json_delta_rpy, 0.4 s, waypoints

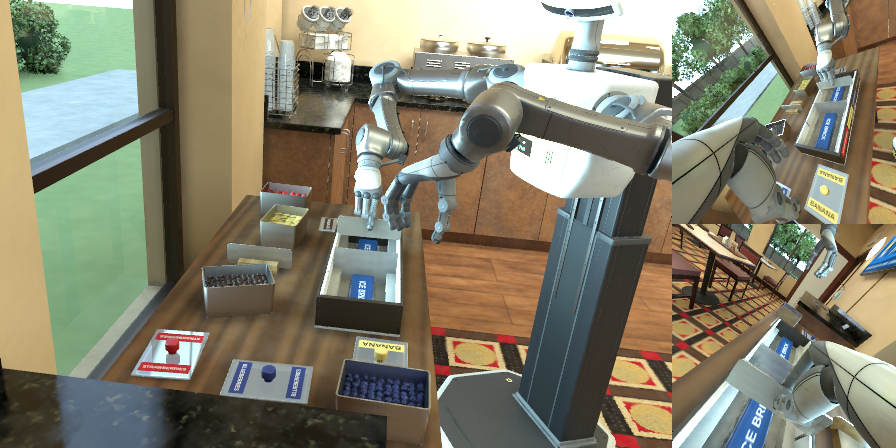R 499 -113 115, 3 11 -99, 36 92 11, 0, tips 18 44 133, 18 56 135, 7 48 68, -11 46 60. L 577 363 303, 0 0 -100, -50 86 0, 57, tips 13 -14 134, 25 -87 136, 7 -87 135, -11 -88 131. Base. Camera 971 1208 660, -26 -89 -37, -97 25 7

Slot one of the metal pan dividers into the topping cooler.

{"right": {"position": {"x": 0.2, "y": -0.3, "z": -4.7}, "rotation": {"roll": -0.7, "pitch": -0.2, "yaw": 0.0}, "thumb": {"thumb_x": 1.0, "thumb_y": 36.8, "thumb_z": -20.9}, "index": {"index_x": 9.0, "index_y": -43.1, "index_z": -29.0}, "middle": {"middle_x": 0.0, "middle_y": 0.0, "middle_z": -0.1}, "ring": {"ring_x": 0.0, "ring_y": -1.0, "ring_z": 0.7}}, "left": {"position": {"x": 0.7, "y": -0.2, "z": -0.2}, "rotation": {"roll": 0.3, "pitch": 0.1, "yaw": 0.1}, "thumb": {"thumb_x": -0.4, "thumb_y": -0.3, "thumb_z": 0.0}, "index": {"index_x": 0.0, "index_y": 0.4, "index_z": 0.0}, "middle": {"middle_x": 0.0, "middle_y": 0.2, "middle_z": 0.0}, "ring": {"ring_x": 0.0, "ring_y": 0.1, "ring_z": 0.0}}, "base": {"forward": 0.1, "left": -0.2, "turn_left": 0.0}}
